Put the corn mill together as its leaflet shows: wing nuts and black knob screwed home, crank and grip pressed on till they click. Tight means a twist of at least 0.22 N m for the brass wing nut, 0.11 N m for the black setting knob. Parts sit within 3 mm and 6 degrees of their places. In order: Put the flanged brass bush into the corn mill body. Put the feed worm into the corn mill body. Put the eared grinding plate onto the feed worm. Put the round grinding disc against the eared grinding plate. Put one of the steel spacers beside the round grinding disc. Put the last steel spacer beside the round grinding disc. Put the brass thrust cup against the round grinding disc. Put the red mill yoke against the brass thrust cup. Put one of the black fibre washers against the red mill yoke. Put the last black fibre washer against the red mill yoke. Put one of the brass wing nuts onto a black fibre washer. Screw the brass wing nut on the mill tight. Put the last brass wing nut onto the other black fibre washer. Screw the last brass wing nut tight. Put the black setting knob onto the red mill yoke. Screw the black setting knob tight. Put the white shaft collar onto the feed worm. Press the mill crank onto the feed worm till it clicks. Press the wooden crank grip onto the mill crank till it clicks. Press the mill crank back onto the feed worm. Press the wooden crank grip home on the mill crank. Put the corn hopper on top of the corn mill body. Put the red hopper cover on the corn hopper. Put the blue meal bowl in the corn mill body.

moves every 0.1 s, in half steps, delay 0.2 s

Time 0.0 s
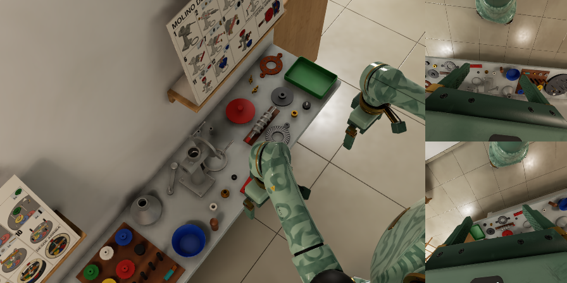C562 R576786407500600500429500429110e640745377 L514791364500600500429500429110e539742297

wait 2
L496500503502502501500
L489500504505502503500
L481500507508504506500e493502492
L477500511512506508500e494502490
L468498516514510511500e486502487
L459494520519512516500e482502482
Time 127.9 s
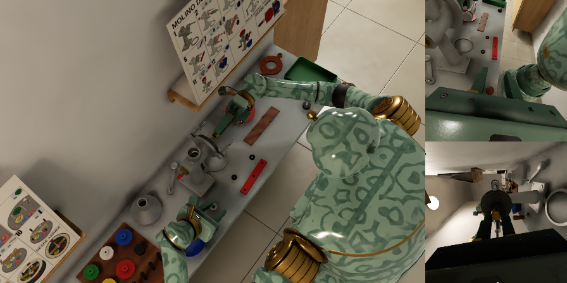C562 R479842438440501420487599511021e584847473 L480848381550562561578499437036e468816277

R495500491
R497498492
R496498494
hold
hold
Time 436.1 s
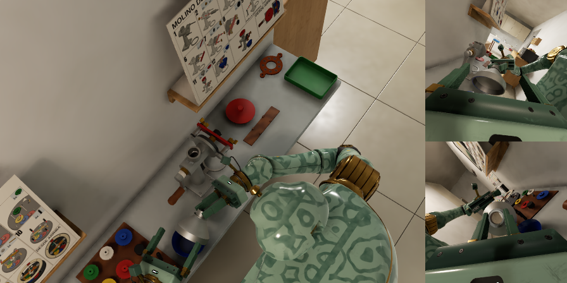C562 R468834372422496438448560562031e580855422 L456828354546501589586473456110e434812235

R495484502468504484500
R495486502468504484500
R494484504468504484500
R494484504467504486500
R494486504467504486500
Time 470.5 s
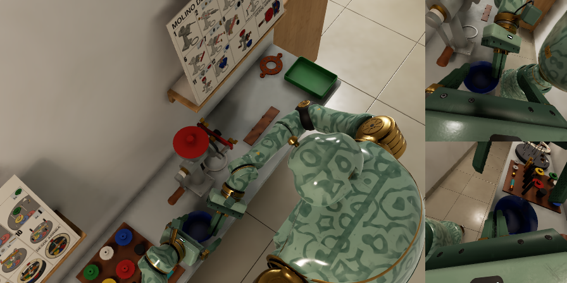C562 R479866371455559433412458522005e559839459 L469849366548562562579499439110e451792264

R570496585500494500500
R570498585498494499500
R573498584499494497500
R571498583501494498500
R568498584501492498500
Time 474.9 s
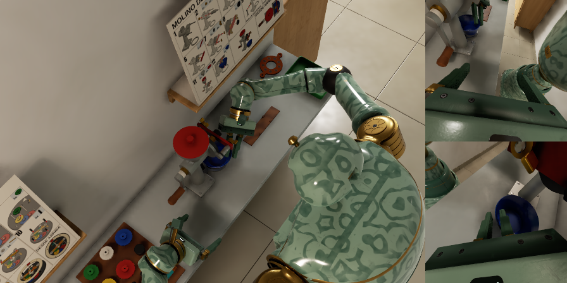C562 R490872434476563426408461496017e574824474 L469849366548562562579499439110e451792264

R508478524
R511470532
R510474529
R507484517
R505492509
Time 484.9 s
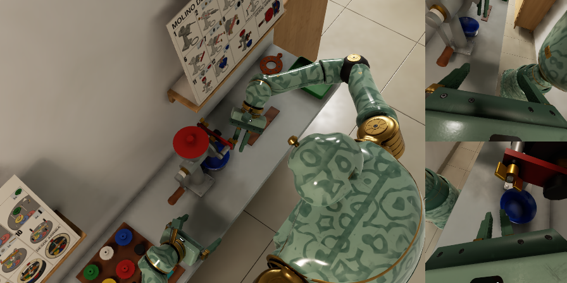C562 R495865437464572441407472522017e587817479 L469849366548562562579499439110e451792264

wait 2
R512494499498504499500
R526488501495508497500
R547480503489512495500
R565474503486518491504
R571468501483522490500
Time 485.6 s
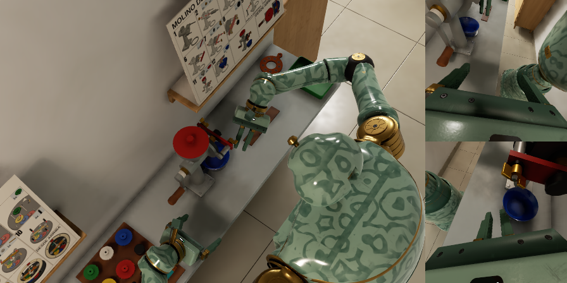C562 R499863437463571440407474527017e590816479 L469849366548562562579499439110e451792264

R569466495481522489509
R557464492478524490500
R548464488478524490508
R544468488481522489500
R537470489483518490500
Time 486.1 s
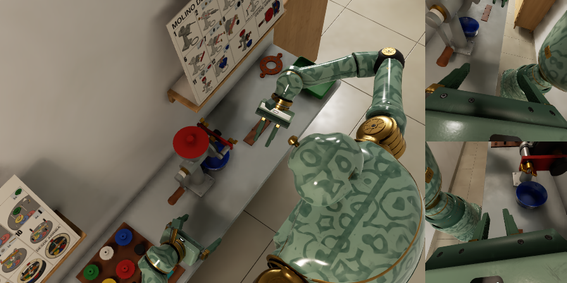C562 R517853436456564438415491552038e613808477 L469849366548562562579499439110e451792264

R527478491487512494500
R516488494493508497500
R508494497496504498500
R504496497498502499503
hold
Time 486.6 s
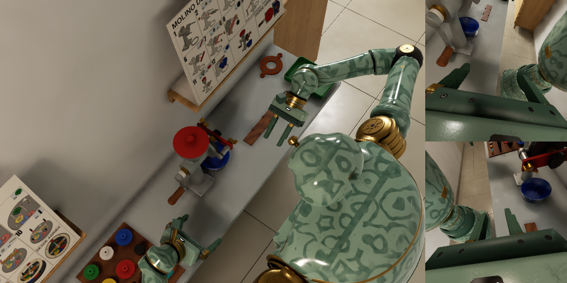C562 R523848434452561437421501561038e621803475 L469849366548562562579499439110e451792264

hold
hold
hold
hold
hold
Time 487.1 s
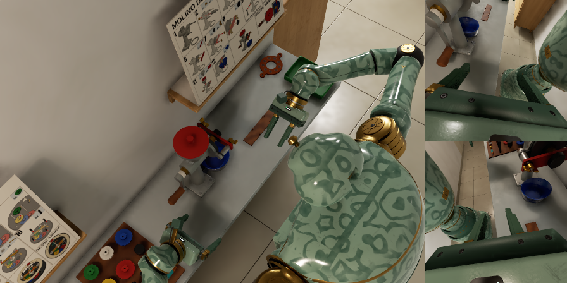C562 R523848434452561437421502562041e621803475 L469849366548562562579499439110e451792264

hold
hold
hold
hold
hold
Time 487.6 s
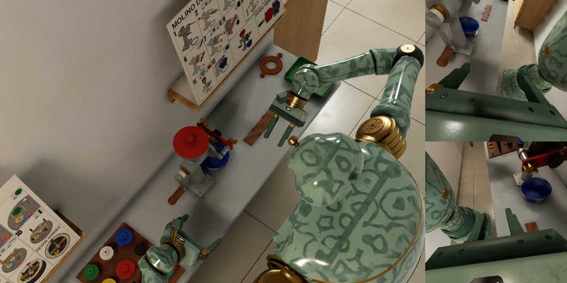C562 R523848434452561437421502561041e621803475 L469849366548562562579499439110e451792264

done
